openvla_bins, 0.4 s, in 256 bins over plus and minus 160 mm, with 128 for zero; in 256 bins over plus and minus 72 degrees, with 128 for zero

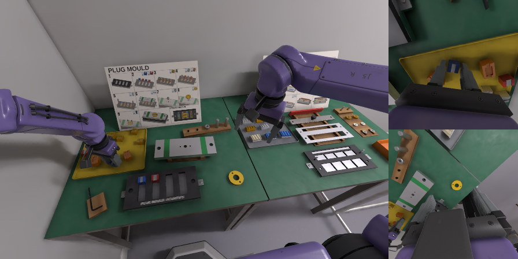R 189 6 498, 0 66 75, 86 38 -34, 94. L -334 132 642, 0 67 74, -97 -17 16, 36. Base. Camera 596, 0 -67 -74

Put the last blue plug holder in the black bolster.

128 128 128 128 128 128 255 128 128 128 128 128 128 99 128 128 128
